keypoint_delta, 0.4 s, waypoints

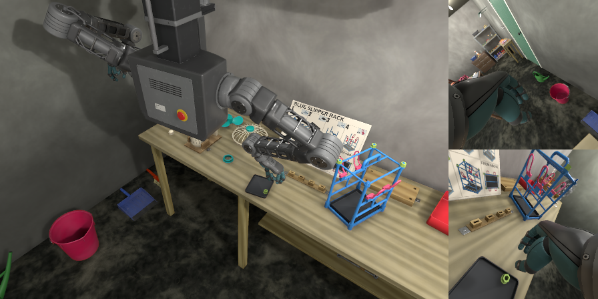R 202 981 977, 1 100 0, 91 -1 -40, 25, tips 15 27 125, 24 67 126, 6 67 125, -10 40 66. L -544 625 1367, -1 100 0, 77 1 63, 26, tips 15 -26 124, 24 -68 126, 6 -67 125, -10 -40 66. Base. Camera 1078, -2 63 78, 100 3 0

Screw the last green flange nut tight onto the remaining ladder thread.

R468532501503500500495500505t500500499i500500500m499499500r500500500 L500500500503500504496500498t500501500i500499500m500499500r500500500 B500500500
